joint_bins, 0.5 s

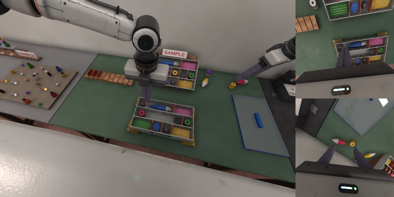R joints 97 45 -111 61 -72 64 -21, 632 -356 73, 23 16 -96, -54 84 1, 75. L joints 108 24 -113 109 101 -70 78, 401 77 80, 0 -1 -100, -1 -100 1, 0. Torso joints 328. Base. Camera 139 15 484, 54 12 -84, 22 -98 0

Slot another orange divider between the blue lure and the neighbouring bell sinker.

118 124 127 111 126 117 143 150 128 128 128 128 128 128 128 1 128 128 128 128
